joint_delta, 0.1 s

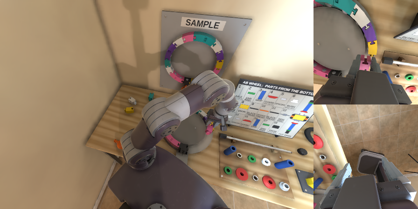R joints 55 12 22 135 1 10 9, 198 -384 835, 0 0 -100, -90 -43 0, 94. L joints -23 35 28 78 0 40 48, 472 12 817, 0 1 -100, 41 -91 -1, 32. Torso joints 629. Base. Head 40 54. Camera -2 45 1496, 45 38 -81, 64 -77 0

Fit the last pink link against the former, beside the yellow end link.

R500499500501502500498500 L473530493472504502535468 B500500500 E499500
